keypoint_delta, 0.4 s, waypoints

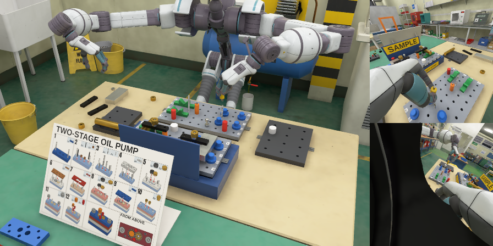R -444 722 1594, 5 99 14, 92 0 -39, 74, tips 22 11 154, 34 105 155, 9 105 155. L 157 712 1312, -26 91 33, 75 -2 66, 4, tips 22 -41 153, 24 -75 155, 9 -55 79. Base. Camera 877, 0 55 83, 100 1 0

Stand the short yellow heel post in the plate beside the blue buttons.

R500500500495500502504500498t500500500i500500500m500500500 L490577503463478524471477528t502487497i502513496m500500500 B500500500
